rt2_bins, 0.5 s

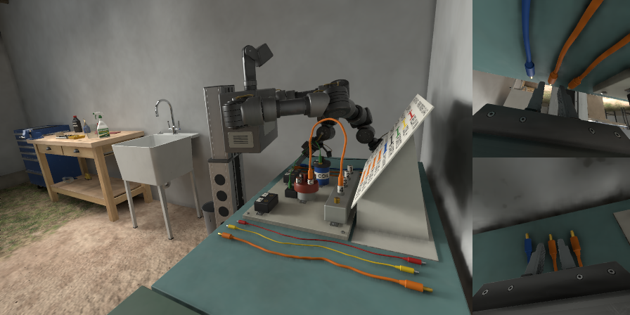R 701 19 841, 68 -11 -72, -16 -99 0, 26. L 257 95 838, -64 10 -76, -16 -99 0, 26. Base. Camera 444 -1188 1237, -38 89 -26, 93 36 -9

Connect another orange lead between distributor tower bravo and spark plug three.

0 131 128 110 128 126 128 254 127 129 111 130 138 129 254 128 128 128
